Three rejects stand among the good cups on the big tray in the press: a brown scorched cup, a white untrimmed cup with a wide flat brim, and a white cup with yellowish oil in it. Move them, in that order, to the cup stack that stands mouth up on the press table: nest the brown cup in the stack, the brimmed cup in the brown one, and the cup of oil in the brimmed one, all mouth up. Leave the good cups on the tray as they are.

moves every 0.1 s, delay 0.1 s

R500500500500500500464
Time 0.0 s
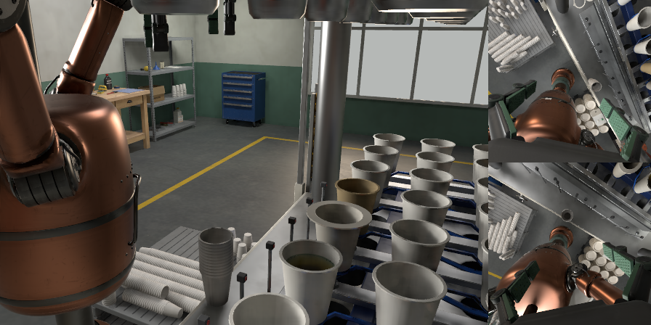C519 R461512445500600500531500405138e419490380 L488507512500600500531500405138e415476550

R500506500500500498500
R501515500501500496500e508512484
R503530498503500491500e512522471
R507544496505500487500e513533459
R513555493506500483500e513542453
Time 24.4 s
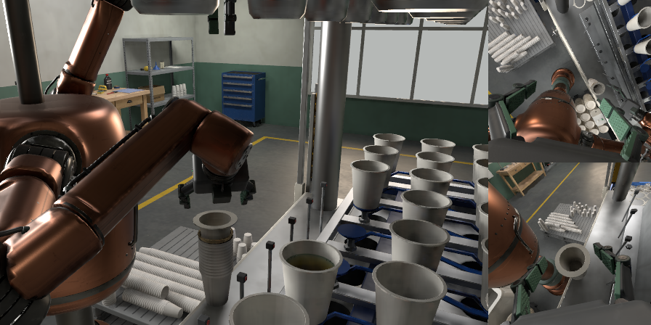C519 R488585444492567574599499511108e432572338 L488507512500600500531500405138e415476550

R508457476500521501500
R509463475500523501500
R510466475500523500500
R511469473500524500500
R511471471500524500500
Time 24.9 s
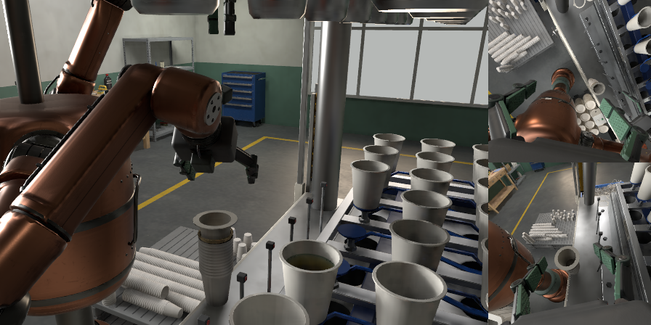C519 R492569434516567572598500478108e427576337 L488507512500600500531500405138e415476550

R512474468500524500500
R513477465500523500500
R514480461500523500500e486502497
R515483457500523500500
R516488452500524500500
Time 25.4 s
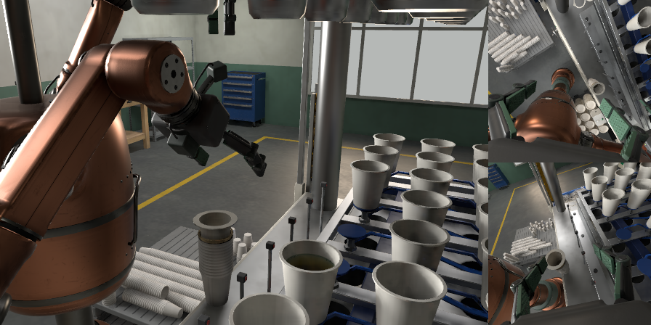C519 R497559418540567563585500447108e421577336 L488507512500600500531500405138e415476550

R517492448500524500500
R518496443499524500500
R519499439499523500500
R519502438499523500500e484507499
R519503437500523500500e483507499
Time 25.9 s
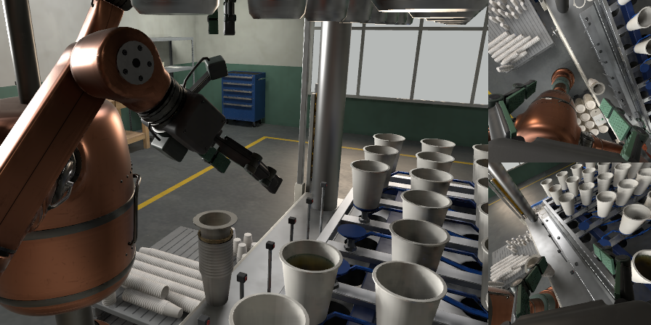C519 R504557397556567548565500424108e417581336 L488507512500600500531500405138e415476550

R519504437499523500500e485505499
R518503437499523500500e487503499
R518503439499522500500e489501499
R518503442499521499500e489499499
R515502453499517499500e492499499
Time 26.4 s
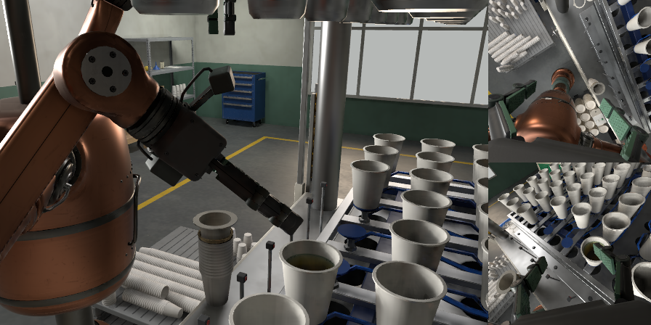C519 R512559368569567526534501406108e410583335 L488507512500600500531500405138e415476550

R511502464499513500500
R506501480499508500500
R503500491
hold
hold
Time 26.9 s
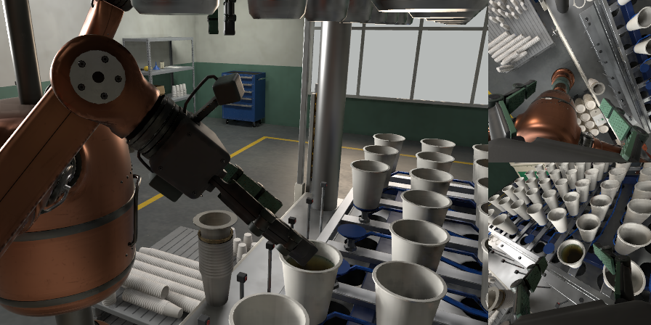C519 R515559358572567517523500403108e409582335 L488507512500600500531500405138e415477550

hold
R504504502
R509510503
R515518504
R519523505
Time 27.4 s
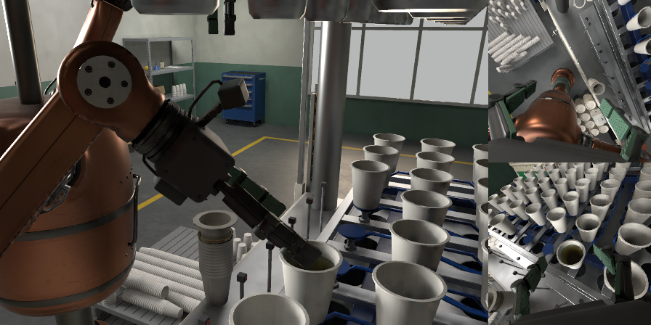C519 R517562359572567517523500403108e409583335 L487507512500600500531500405138e415477550

R517524505
R512521504
R505513502
hold
hold
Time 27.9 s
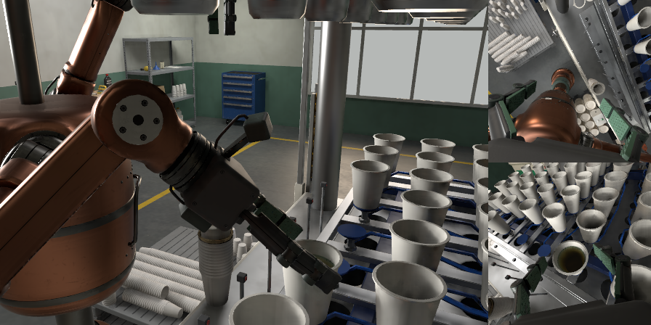C519 R522570360572567517523500403108e408585336 L488507512500600500531500405138e415477550

R500500501
hold
hold
R500499500500500500460
R499499500500500500460
R499499500500500500460
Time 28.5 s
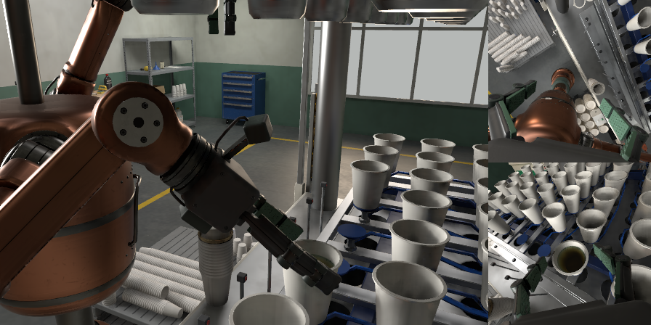C519 R522570360572567517523500403103e409585336 L488507512500600500531500405138e415477550

R499500501500500500466
hold
hold
hold
hold
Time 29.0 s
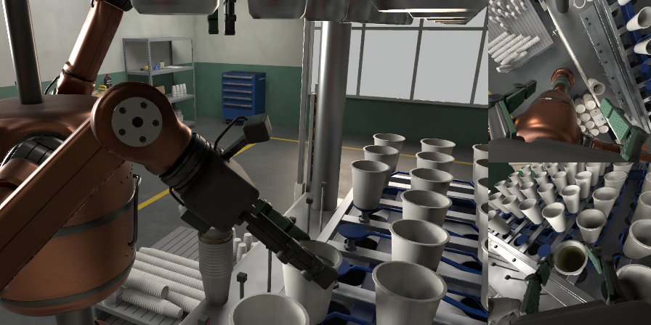C519 R522570360572567517523500403074e408585336 L488507512500600500531500405138e415477550

hold
hold
R500500500500500500496
hold
hold
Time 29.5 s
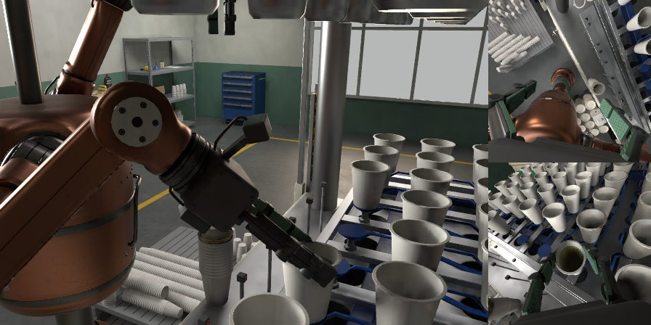C519 R522570360572567517523500403067e408585336 L487507512500600500531500405138e415477550

hold
hold
R500495500
R500491501
R500490501
hold
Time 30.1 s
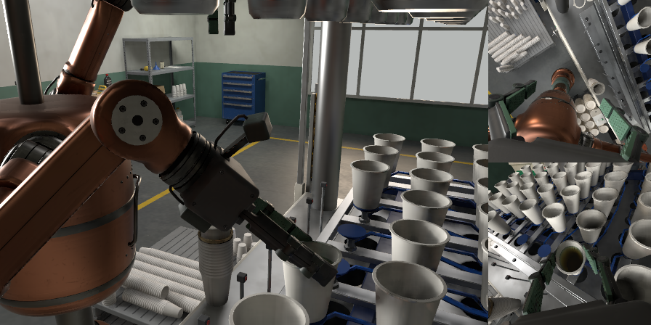C519 R522569360572567517523500403066e409585336 L488507512500600500531500405138e415477550

hold
hold
hold
hold
R498491501
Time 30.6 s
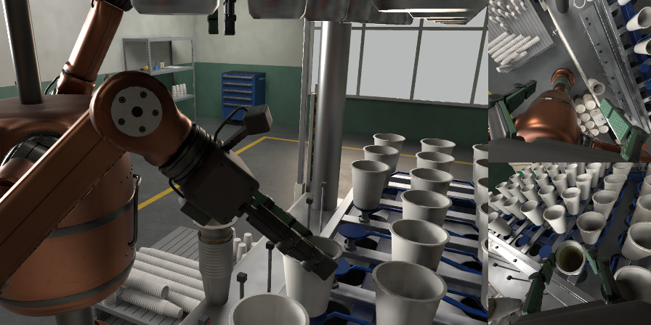C519 R522568360572567517523500403066e410584336 L488507512500600500531500405138e415477550

R496484503500499500500
R491479509500495500500
R486481515500491500500
R479486523500485500500
R474492529500481500500
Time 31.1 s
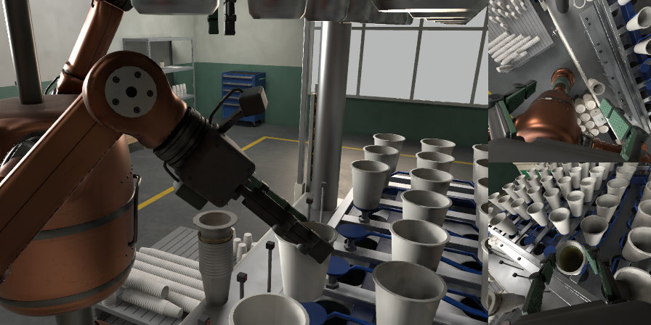C519 R519562363571567521529500404066e411582335 L488507512500600500531500405138e415477550

R470497535500478500500
R468499538500476500500e500510502
R467500540500475500500e501507502
R468500541500475500500e501505501
R469502542500475500500
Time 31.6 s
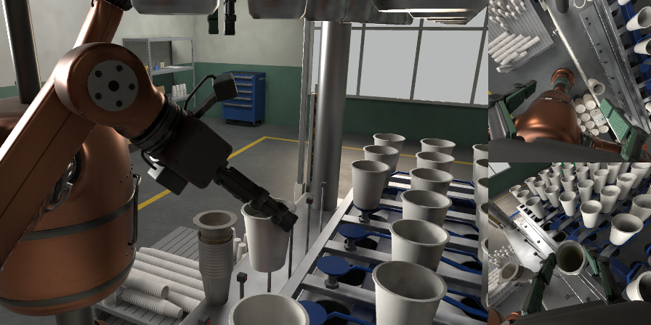C519 R507560378561567542558499418066e412586336 L488507512500600500531500405138e415476550

R471503543500475501500
R473504545500474501500
R475505547500474501500
R477507549501474500500
R479508551501475500500
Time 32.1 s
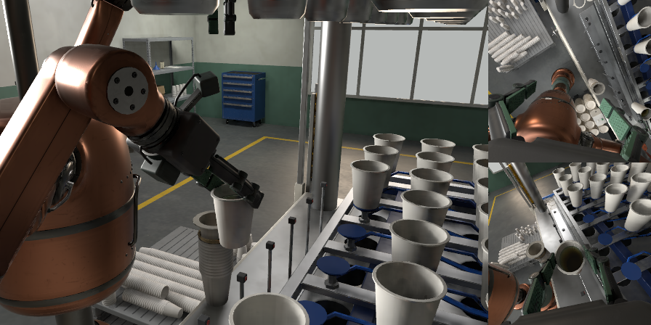C519 R496562396542567561583500444066e416587337 L488507512500600500531500405138e415477550

R481510553501475500500
R484512555500475500500e517489501
R486513557500475500500
R489515559500475501500
R491516560500476500500
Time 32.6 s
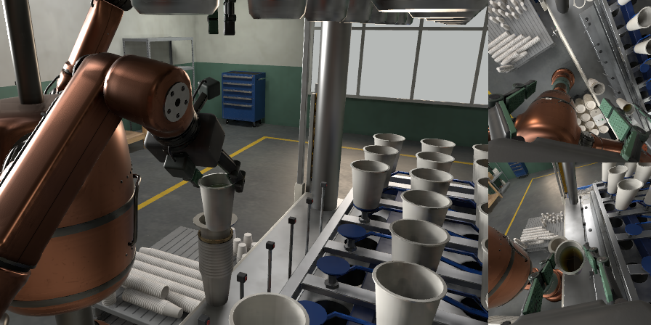C519 R489567419517567572597500477066e423582337 L488507512500600500531500405138e415476550

R493517560500476500500
R494517558501478500500e527464505
R494515554501479500500
R495513544501484500500
R496509532500488500500
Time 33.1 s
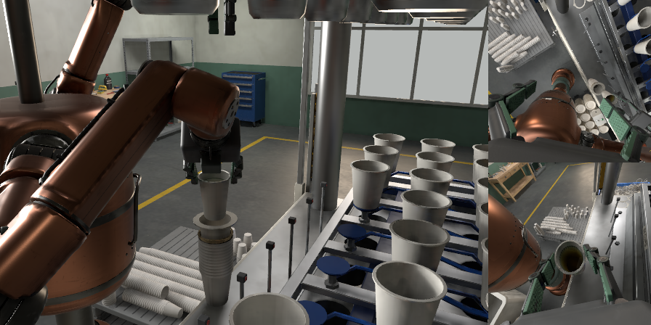C519 R487574443492567573599500510066e435567339 L488507512500600500531500405138e415476550

R498505519
R499502509501497500500
hold
R500500500
hold
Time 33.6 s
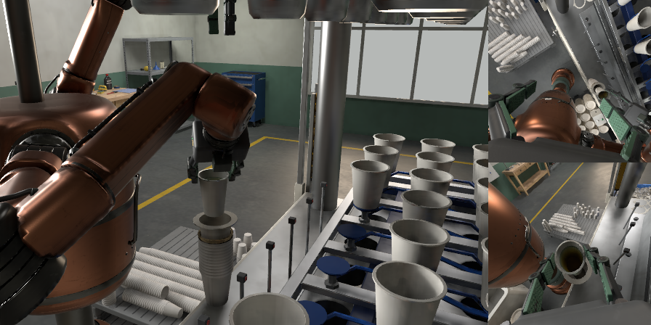C519 R486576449486567573598500519066e438562340 L488507512500600500531500405138e415476550

hold
R500506501
R500514501
R500525501
R500532501
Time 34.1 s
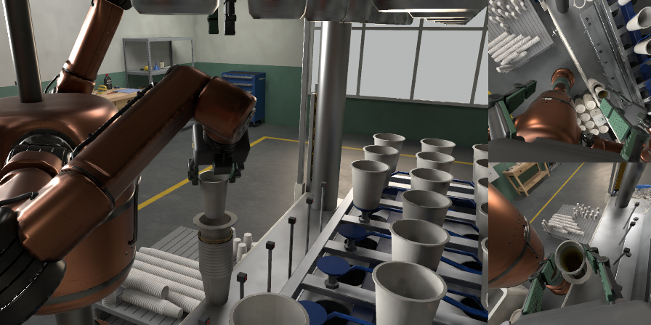C519 R487579449486567573598500519066e437564340 L488507512500600500531500405138e415476550

R500532501e495512498
R499527501e495507498
R499520500e496505497
R499514500
R499512500
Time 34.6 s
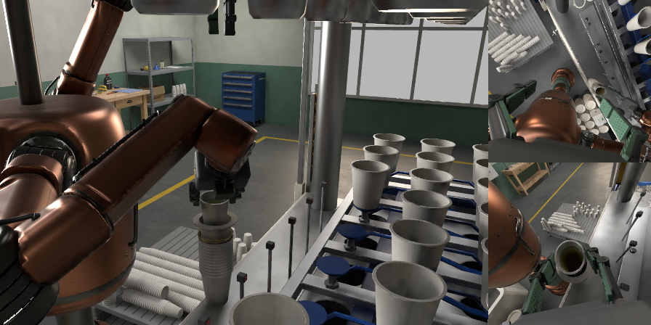C519 R487590450486567573598500519066e435568339 L488507512500600500531500405138e415476550

R499510500
R500506500
hold
hold
hold
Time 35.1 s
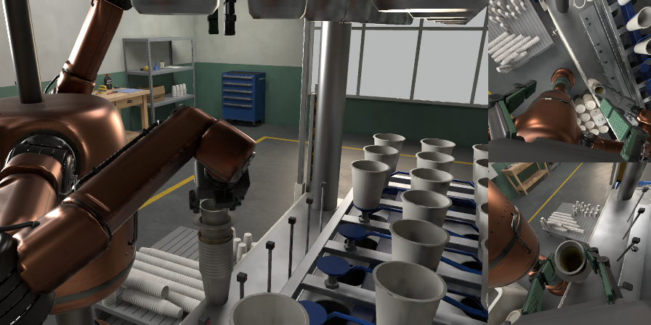C519 R487593449486567573598500519066e435570339 L488507512500600500531500405138e415476550

R500501501499500500510
hold
hold
hold
hold
